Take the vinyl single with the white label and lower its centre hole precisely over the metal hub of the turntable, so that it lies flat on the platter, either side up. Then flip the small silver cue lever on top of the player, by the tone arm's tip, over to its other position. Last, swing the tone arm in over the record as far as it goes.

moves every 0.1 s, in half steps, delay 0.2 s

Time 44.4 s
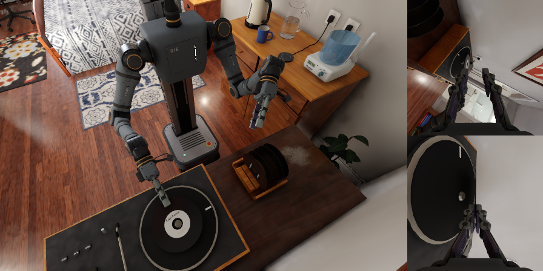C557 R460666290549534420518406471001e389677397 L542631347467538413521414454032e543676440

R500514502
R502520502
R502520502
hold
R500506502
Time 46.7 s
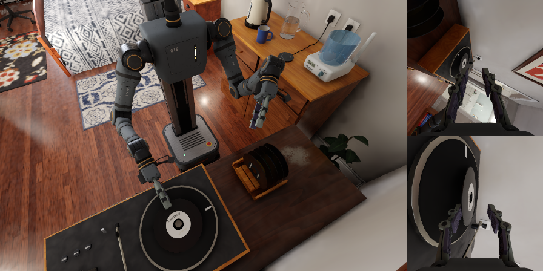C557 R460670290549535420518406471055e390679398 L542631347467538413521414454032e543676440

R490516515
R485508524
R483500530
R480492534
R478476538
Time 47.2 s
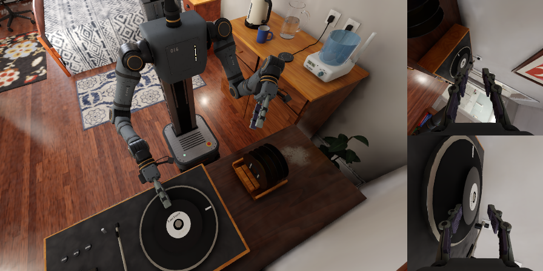C557 R459674292549534420518406471055e387679401 L542631347467538413521414454032e543676440

R477456542
R480448538
R484450532
R492466521
hold
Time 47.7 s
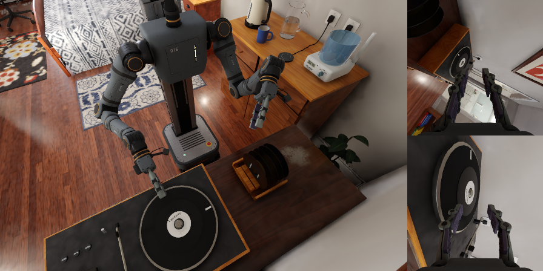C557 R455668299549534420518406471055e374670402 L542631347467538413521414454032e543676440

hold
R500496504
hold
hold
R491498495504504498460
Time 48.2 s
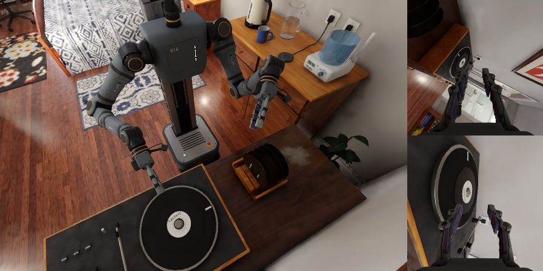C557 R454665300549535420518406470055e368664400 L542631347467538413521414454032e543676440

R479498486513512495460
R459498471523522491460
R442496461534530486460
R427494456542540483460
R415492454547546479500
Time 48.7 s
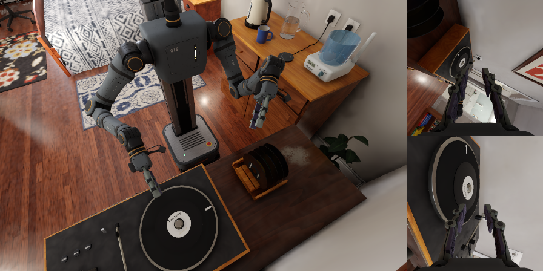C557 R450665297544539419512408462034e368663399 L542631347467538413521414454032e543676440

R408490457549550477500
R406488461547552475500
R405488467545554473500
R405492471544554471500
R406498473544554471500
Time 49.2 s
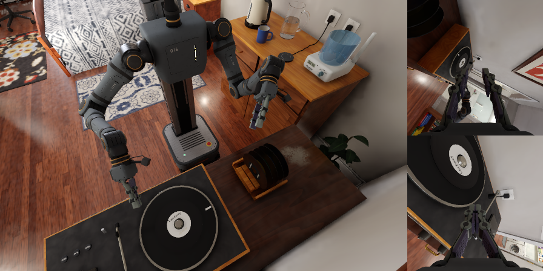C557 R433664288527560424482426435000e368656391 L542631347467538413521414454032e543676440

R408504476542554468500
R410514478542554466500
R414524478540554466500
R418538481540554464500
R425550484538552464500
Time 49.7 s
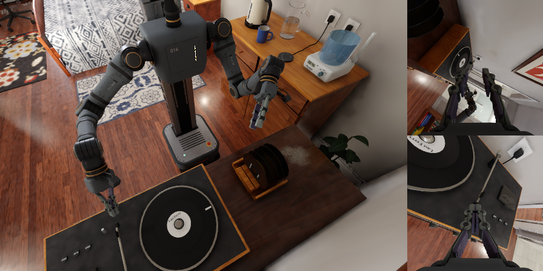C557 R414665282516577438443456431000e369651385 L542631347467538413521414454032e543676440

R435562487538550464500
R445564490536546466500
R463558490529536473500
R479546488520526482500
R496528483511516491500
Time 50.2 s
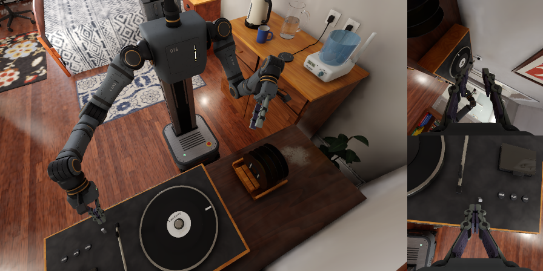C557 R400677278518587455415491449000e374651381 L542631347467538413521414454032e543676440

R506512479504508496500
R513502475
R515498477
hold
hold
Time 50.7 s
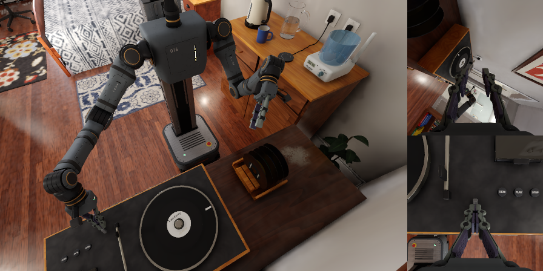C557 R399682274520589460410500456000e382652376 L542631347467538413521414454032e543676440

R499494506
R494484517
R493470527
R496458532
R503456527
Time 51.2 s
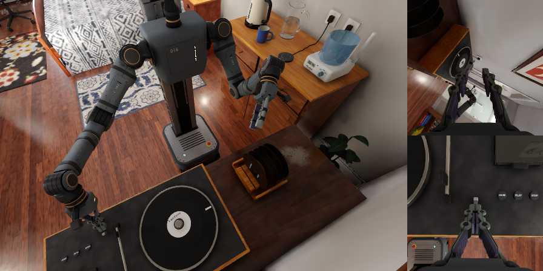C557 R400681273520589459410500457000e384652375 L542631347467538413521414454032e543676440

R506460521
R505474513
hold
hold
hold
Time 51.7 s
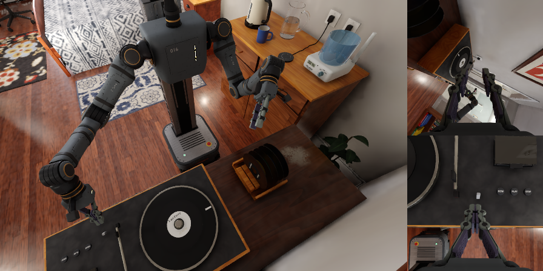C557 R400674277519589459410500457000e379651377 L542631347467538413521414454032e543676440

hold
hold
R502496504
R502494504
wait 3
R513494506494500497528
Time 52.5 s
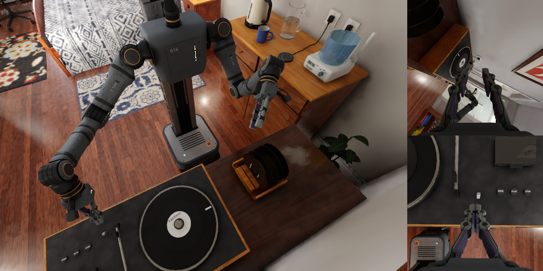C557 R400673277520589459410500456000e379650377 L542631347467538413521414454032e543676440

R529492507487500494500
R551490512477500489500
R567490514472500485500
R566504503474498485500
R557520492481498490500
R540530482489498493500
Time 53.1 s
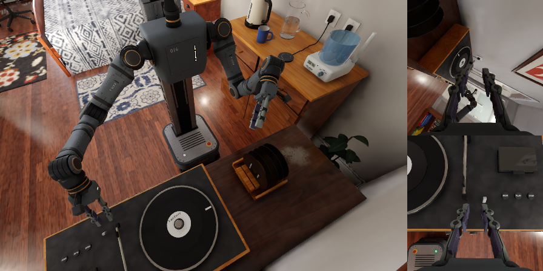C557 R406672278523584450410499457028e374651381 L542631347467538413521414454032e543676440

R526530481
R513520487
hold
hold
hold
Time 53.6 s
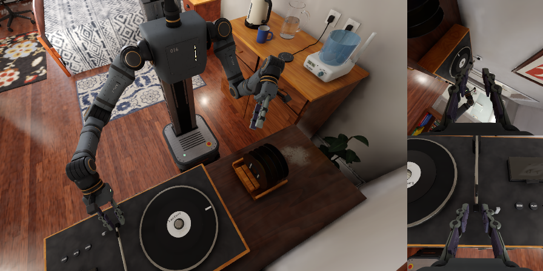C557 R414678275528578444410500456028e377656383 L542632347467538414521414454032e543676440

hold
hold
R502498502500500500482
hold
hold
hold
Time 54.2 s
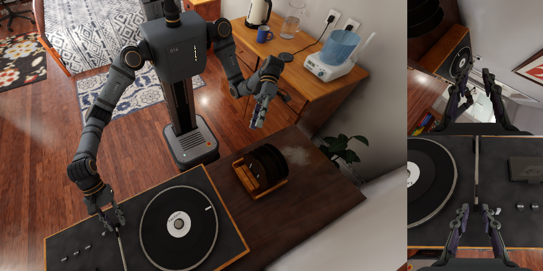C557 R414678275528578443410500456027e377657382 L542631347467538413521414454032e543676440

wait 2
R504494504500502500497
R509488507500506500500
R523488513500514500500
R540490519500524502500
R558494523500532502500
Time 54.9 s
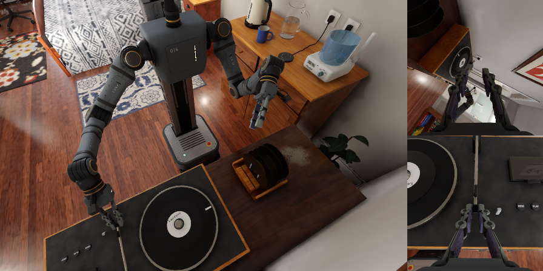C557 R415678275527578443410500457011e377657382 L542631347467538413521414454032e543676440

R570496524500538500500
R578496521498542500500
R583496517498544500500
R585496512498546500500
R586494508500546500500
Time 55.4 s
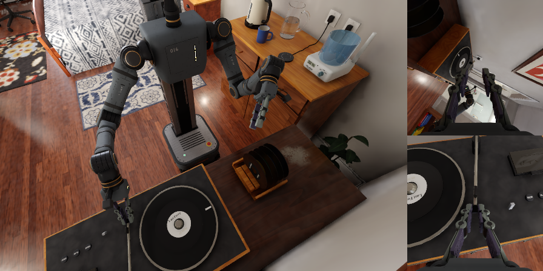C557 R426677279514578439402500478011e387665382 L542631347467538413521414454032e543676440

R586496502500546500500
R585496495500544500500
R582498491500544500500
R576498488500540500500
R564500489500534500500
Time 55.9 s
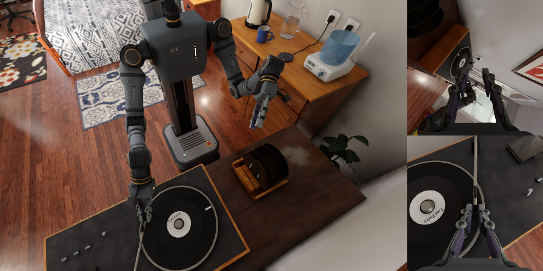C557 R442677280494578438401500510011e417672380 L542631347467538413521414454032e543676440

R547500491500524500500
R529500495500514500500
R514498500
R506498503500502500500
hold
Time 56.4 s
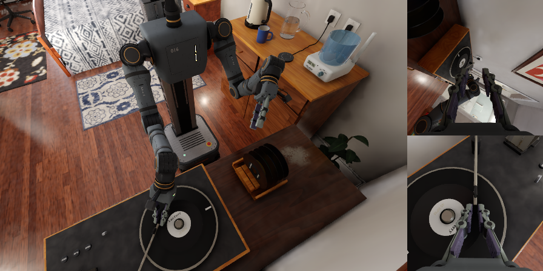C557 R454677277479578441405500533011e436668378 L543632347467538413521414454032e543676440

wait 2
R504498502500500498522
R506500503
R506498503
R506496505
R507490509
R510480515
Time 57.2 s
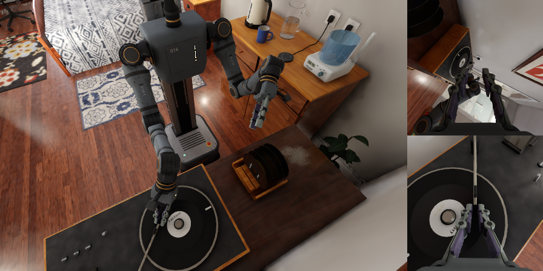C557 R455677277478578441406499534011e437667378 L542631347467538413521414454032e543676440

R515460530
R517440544
R518418556
R519406563500498500500
R518412558
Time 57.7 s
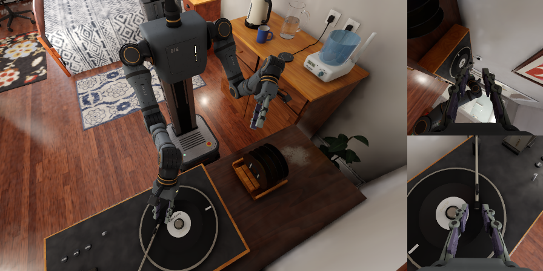C557 R457672281479578441406500534033e439668379 L543631347467538413521414454032e543676440

R515430548 L500498502
R509456531
hold
hold
R498496502
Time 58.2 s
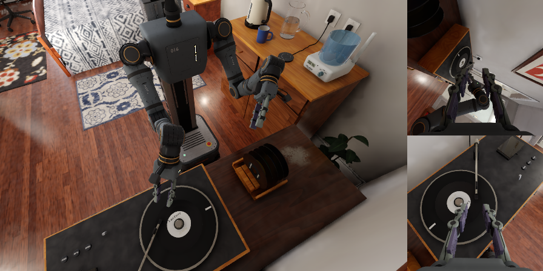C557 R460657291479578440406500533033e445666380 L542631347467538413521414454032e543676440

hold
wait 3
R498500502
hold
hold
hold
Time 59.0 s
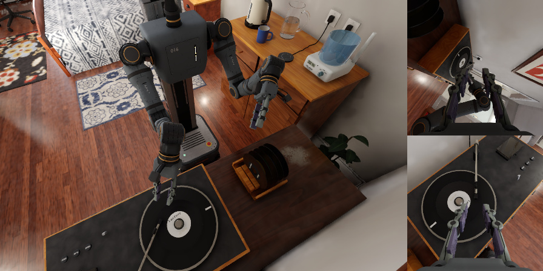C557 R460656291479578441406500533033e445665380 L543631347467538413521414454032e543676440

hold
hold
hold
hold
hold
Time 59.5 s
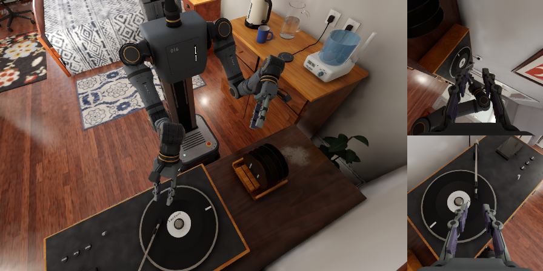C557 R460656291479578441406500533033e445666380 L543631347467538413521414454032e543676440

hold
hold
hold
hold
hold
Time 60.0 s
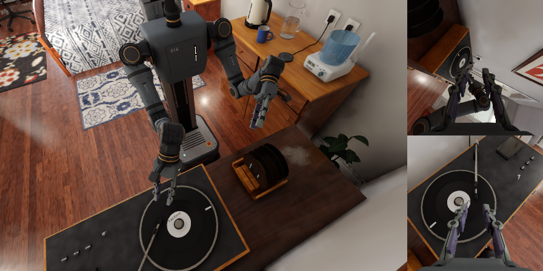C557 R460656291479578441406500533033e445666380 L543631347467538413521414454032e543676440

done
